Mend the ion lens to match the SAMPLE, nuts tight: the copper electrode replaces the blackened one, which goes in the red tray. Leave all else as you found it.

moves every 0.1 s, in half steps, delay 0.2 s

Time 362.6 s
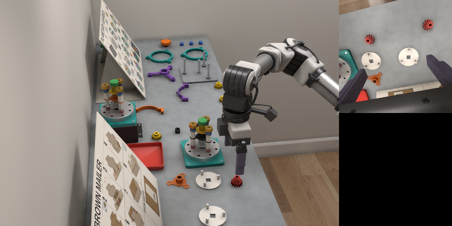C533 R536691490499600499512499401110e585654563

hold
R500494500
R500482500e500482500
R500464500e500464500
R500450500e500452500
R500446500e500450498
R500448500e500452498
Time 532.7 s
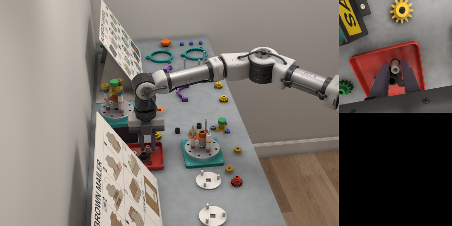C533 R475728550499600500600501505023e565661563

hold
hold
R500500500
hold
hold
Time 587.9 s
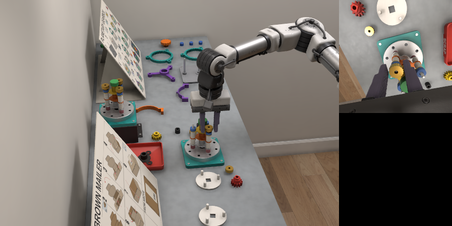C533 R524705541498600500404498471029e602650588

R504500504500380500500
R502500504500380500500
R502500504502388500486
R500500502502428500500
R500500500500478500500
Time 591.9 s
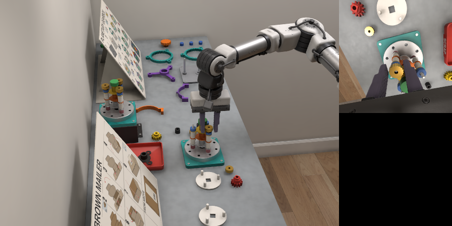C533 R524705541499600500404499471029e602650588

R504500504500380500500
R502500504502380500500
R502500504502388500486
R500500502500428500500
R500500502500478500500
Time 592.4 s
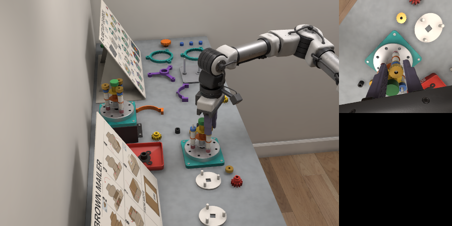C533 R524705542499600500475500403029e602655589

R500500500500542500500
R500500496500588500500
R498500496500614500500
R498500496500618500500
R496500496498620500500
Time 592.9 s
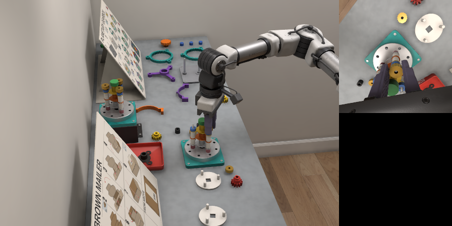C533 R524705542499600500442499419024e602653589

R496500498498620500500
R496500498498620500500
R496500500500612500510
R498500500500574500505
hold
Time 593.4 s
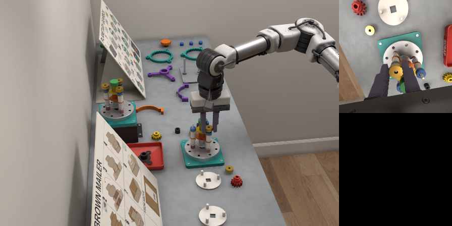C533 R523705541499600500400499508024e602647587

R500500500500506500500
hold
hold
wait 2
R502500500500454500500
R504500500500408500500
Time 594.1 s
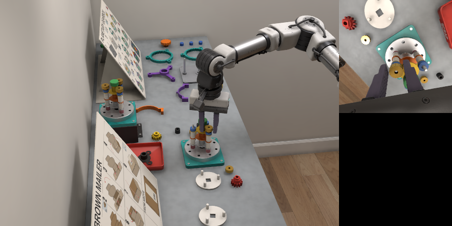C533 R523705541499600500402499522029e602647587

R504500500500382500500
R504500502500380500500
R504500502500380500500
R504500504500380500500
R502500504500380500500
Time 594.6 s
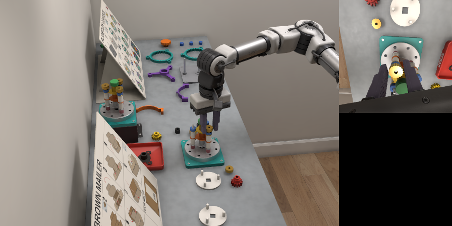C533 R524705541499600500418499443029e602652589

R502502504500388500486
R500500502502426500500
R500500500502478500500
R500500498500542500500
R500500496498590500500
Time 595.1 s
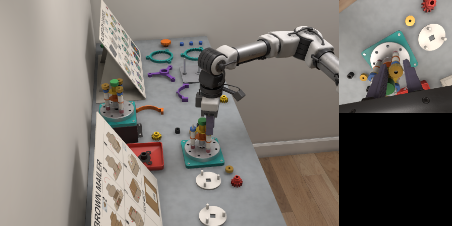C533 R524705542499600500487500401029e602656589

R498500496498614500500
R498500496498618500500
R496500496498620500500
R496500496498620500500
R496500498500620500500
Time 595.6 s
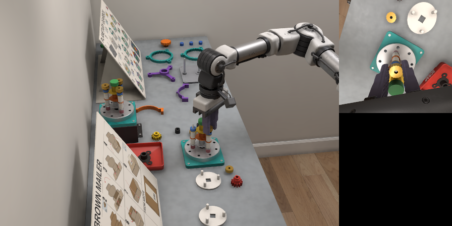C533 R524705542499600500420499441024e602651588

R496500498500612500510
R498500500500574500505
R500500500500524500500
R502500500500460500500
R502500500500410502500
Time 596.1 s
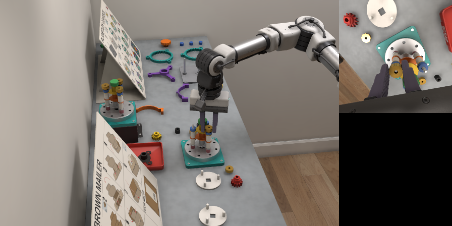C533 R523705541499600500402499521030e602647587

R504500500500384500500
R506500502500380500500
R504500502500380500500
R502500504500380500500
R502500504500380500500
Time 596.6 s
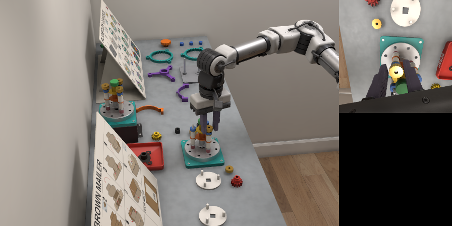C533 R524705541499600500418499443029e602652589

R502502504502388500486
R502500502502428500500
R500500500500478500500
R500500498500542500500
R498500498500588500500
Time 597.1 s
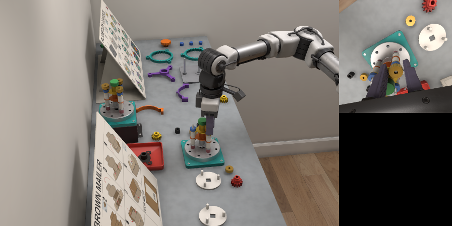C533 R525705542499600500487500401029e602656589

R498500496500614500500
R496500496498620500500
R496500496498620500500
R496500498500620500500
R496500498500618500500
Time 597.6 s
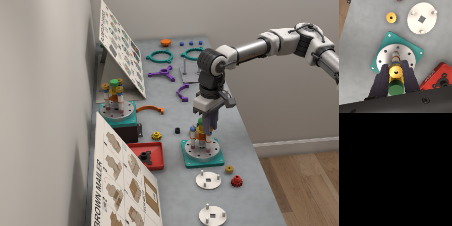C533 R524705541499600500419499441024e602651588

R496500500500612500510
R498500500500574500506
R500500500500524500500
R502500500500460500500
R504500500500410500500
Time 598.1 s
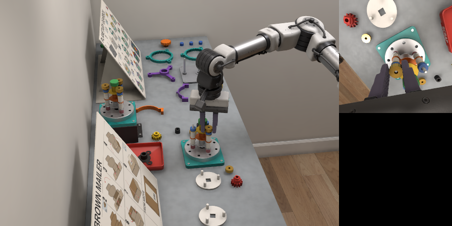C533 R523705541499600500402499521024e602647587

R504500502500386500500
R504500502500380500500
R504500502500380500500
R504500502500380500500
R502500504500380500500
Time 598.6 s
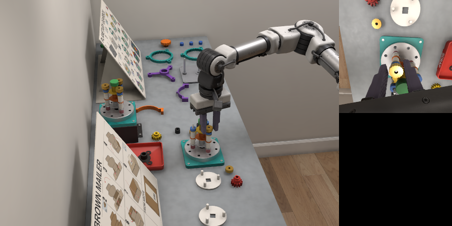C533 R524705541499600500418499443030e602652588

R502502504500388500485
R500500504500426502500
R500500502500478500500
R498500498500542500500
R498500496500590500500
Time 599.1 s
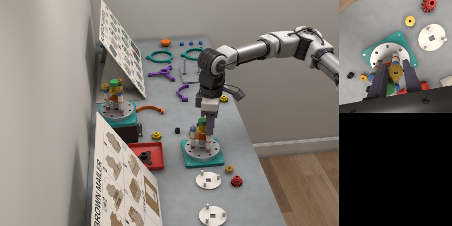C533 R525705542499600499488499401024e602656589

R498500496500614500500
R496500496500620500500
R496500498500620500500
R496500498500620500500
R496500498500618500500
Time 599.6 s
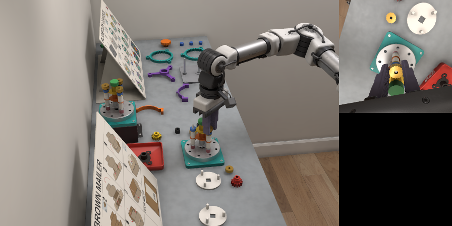C533 R524705541499600500419499441023e602651588

R496500500500612500510
R498500500500574500506
R500500500500524500500
R502500500500460500500
R504500500500410500500
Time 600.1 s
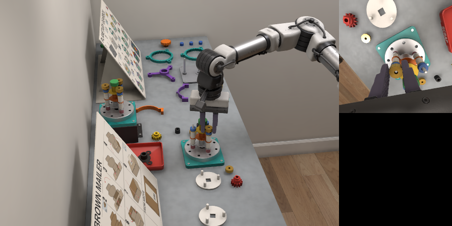C533 R523705541498600500402499521023e602647587

R504500500500384500500
R504500502500380500500
R504500504500380500500
R504500504502380500500
R502500504502380500500
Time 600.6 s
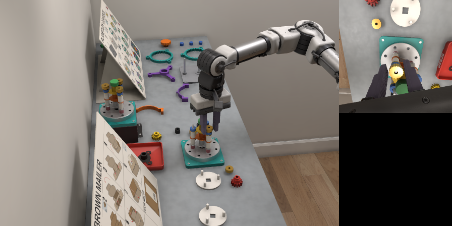C533 R524705541498600500418498443029e602653589

R502500504500388500485
R500500502500428500500
R500500500500478500500
R500500498500542500500
R498500498500590500500
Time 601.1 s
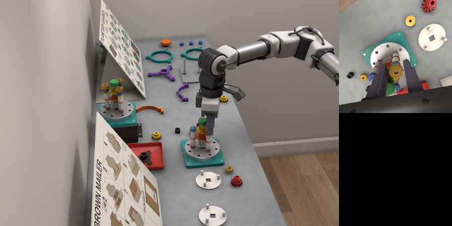C533 R524705542498600500487499401029e602656589

R498500496500614500500
R498500496498618500500
R496500496498620500500
R496500498498620500500
R496500498500620500500
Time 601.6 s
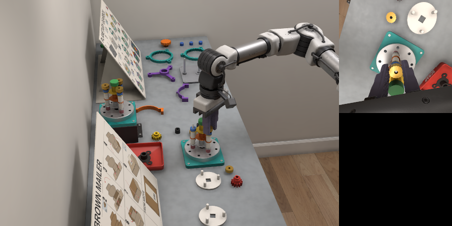C533 R524705541499600500420499441023e602651588

R496500500500612500510
R498500500500576500506
hold
R500500500500508500500
hold
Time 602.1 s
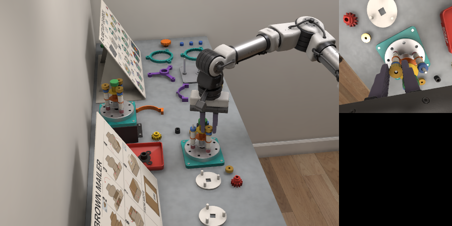C533 R523705541499600500402499520023e602647587

hold
hold
hold
R502498500500460500500
R502498500500422500500
R504500500500400500500
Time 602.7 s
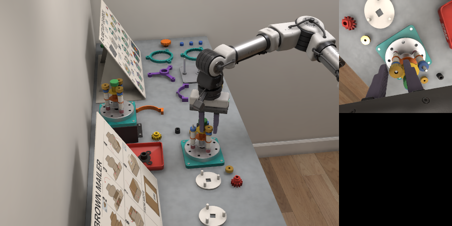C533 R523705541499600500402499520029e602647587

R504502500500406500500
R502500500500438500500
R500500500500474500500
hold
R500500500500500500485
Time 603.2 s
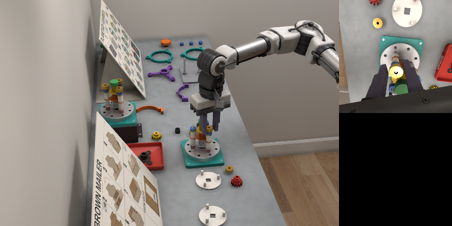C533 R524705541499600500411499454029e602651588

hold
hold
hold
hold
hold
R500500500500504500500
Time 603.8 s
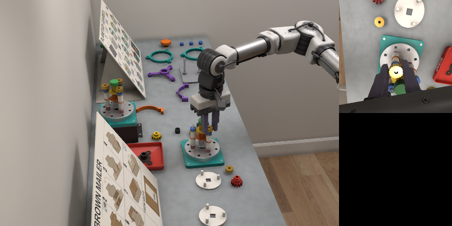C533 R524705541499600500412499453024e602651588

R498500500500528500500
R498500500500552500500
R498500500500568500500
R498500500500568500500
R498500500500546500500
